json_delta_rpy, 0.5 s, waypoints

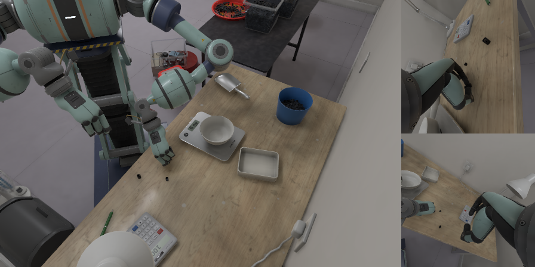R 518 53 284, 0 0 -100, 76 65 0, 14, tips 17 26 106, 17 68 108, 6 43 74, -10 40 66. L 474 230 10, 3 40 -92, -100 6 0, 1, tips 18 -34 106, 19 -56 108, 7 -44 64, -10 -42 57. Camera 1041 231 866, -60 13 -79, 22 97 -1

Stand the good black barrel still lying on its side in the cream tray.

{"right": {"position": {"x": 0.0, "y": -0.1, "z": 0.0}, "thumb": {"thumb_x": 0.0, "thumb_y": 0.1, "thumb_z": 0.0}, "index": {"index_x": -0.4, "index_y": 0.2, "index_z": -0.1}, "middle": {"middle_x": 0.0, "middle_y": 0.1, "middle_z": 0.0}, "ring": {"ring_x": 0.0, "ring_y": 0.0, "ring_z": 0.1}}, "left": {"position": {"x": 5.7, "y": 0.8, "z": 3.0}, "rotation": {"roll": 16.5, "pitch": -1.1, "yaw": -33.7}, "grip": 0.00, "thumb": {"thumb_x": 0.0, "thumb_y": -3.5, "thumb_z": -1.9}, "index": {"index_x": 0.6, "index_y": 4.3, "index_z": -2.2}, "middle": {"middle_x": 0.0, "middle_y": 0.3, "middle_z": 0.2}, "ring": {"ring_x": 0.0, "ring_y": -0.1, "ring_z": -0.2}}}
